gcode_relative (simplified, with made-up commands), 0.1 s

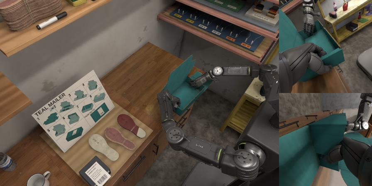R 545 -296 934, 70 3 -71, -4 100 0, 0, tips 12 33 103, 18 45 105, 3 43 105, -10 42 101, -23 42 92. L 514 -43 941, -24 6 -97, 2 100 5, 27, tips 13 -20 104, 18 -57 105, 3 -61 105, -11 -64 102, -23 -59 92. Base. Camera 222 696 2082, 39 -47 -79, -76 -65 1

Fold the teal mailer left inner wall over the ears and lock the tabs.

T2 G91 G1 X-0.4 Y1.3 Z-0.2 A-0.5 B-0.1 C-0.2 S8.8
T2 M100 (thumb) 0.5 -1.7 -0.4
T2 M100 (index) 0.2 1.2 -0.4
T2 M100 (middle) 0.0 0.9 0.0
T2 M100 (ring) 0.1 1.2 0.1
